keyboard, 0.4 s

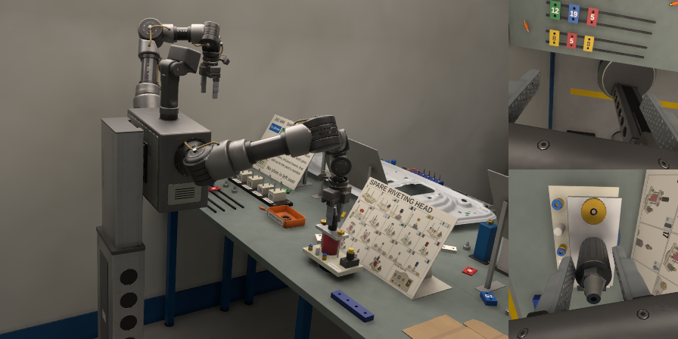R 337 796 1886, 0 100 0, 69 0 73, 42. L -157 499 2482, 0 100 0, 47 0 -88, 110. Base. Camera 961, 2 32 95, 100 -7 0

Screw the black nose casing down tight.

R> q8 x17
